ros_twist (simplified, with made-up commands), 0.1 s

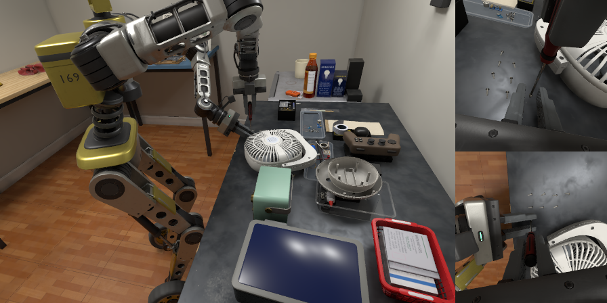R 428 -10 871, 0 0 -100, 96 -26 0, 14. L 426 -8 766, 74 -42 -53, -50 -87 0, 18. Base. Camera 179 -799 1271, 16 81 -57, 97 -25 -8

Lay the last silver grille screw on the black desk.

right_twist: {linear: {x: 0.000, y: 0.000, z: 0.000}, angular: {x: 0.00, y: 0.00, z: 0.00}}
right_gripper: {position: 0.000}
left_twist: {linear: {x: 0.000, y: 0.000, z: 0.000}, angular: {x: 0.00, y: 0.00, z: 0.00}}
left_gripper: {position: 0.000}
cmd_vel: {linear: {x: 0.000, y: 0.000}, angular: {z: 0.00}}
